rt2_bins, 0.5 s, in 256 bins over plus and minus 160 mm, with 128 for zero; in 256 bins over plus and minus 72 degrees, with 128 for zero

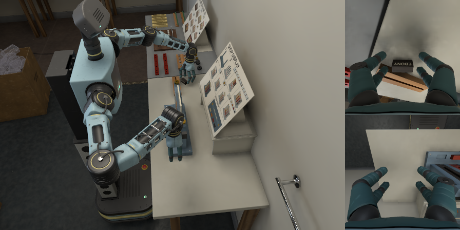R 352 -318 241, 0 0 -100, 0 100 0, 60, tips 19 -38 131, 19 38 131, -19 38 131, -19 -38 131. L 501 431 27, -15 -9 -98, 50 -86 0, 65, tips 18 41 131, 19 -41 131, -19 -41 131, -19 41 131. Base. Camera 318 -976 1180, 3 68 -73, 100 -9 -4

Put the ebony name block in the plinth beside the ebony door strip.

0 128 128 128 128 128 128 118 128 128 128 128 128 128 128 128 128 128 128 128 128 128 126 128 128 128 133 128 122 128 128 135 128 128 132 128 128 124 128 128 128 128
